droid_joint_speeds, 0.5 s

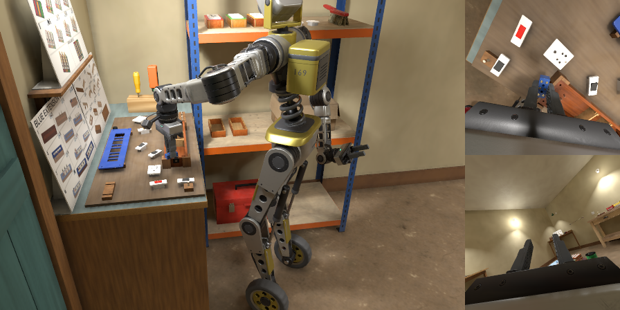R joints -21 22 -79 39 96 -102 29, -292 -202 780, -84 22 49, 12 97 -22, 40. L joints 76 102 -96 125 -99 72 -93, 264 424 928, 0 0 -100, 89 -45 0, 17. Torso joints 464. Base. Camera -440 1300 1504, 41 -78 -47, -88 -47 -1

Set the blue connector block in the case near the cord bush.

[0.00, 0.00, 0.00, 0.00, 0.00, 0.00, 0.00, 0.63, -0.12, -0.56, 0.01, 0.01, -0.20, 0.00, -0.23, 1.00, 0.000, 0.000, 0.000, 0.000]
